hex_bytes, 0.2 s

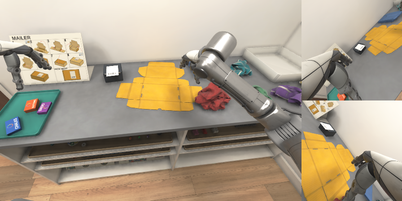R 185 383 550, 13 97 20, -40 -13 91, 104, tips 9 -10 133, 25 112 135, 6 113 135, -11 113 131. L -413 291 403, 0 100 0, -15 0 -99, 104, tips 9 10 133, 25 -112 135, 6 -113 135, -11 -113 131. Base. Head 9 46. Camera 589, 0 72 69, 100 0 0

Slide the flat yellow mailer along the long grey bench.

7F475A8318DC80E8A3000800800800800800800800800800800800800800800800800800800000800800800800800800800800800800800800800800800800800
